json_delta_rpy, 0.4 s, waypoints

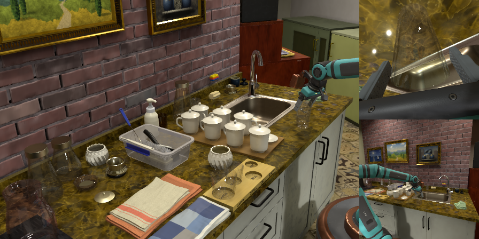R 271 -409 899, 20 -39 -90, 89 46 0, 91. Base. Camera 949 1228 1549, -3 -92 -38, -100 5 -5

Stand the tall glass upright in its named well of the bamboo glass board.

{"arm": {"position": {"x": -0.1, "y": 0.0, "z": 0.0}, "rotation": {"roll": 0.0, "pitch": -0.2, "yaw": 0.1}, "grip": 0.27}, "base": {"forward": 0.1, "left": 0.2, "turn_left": 0.0}}
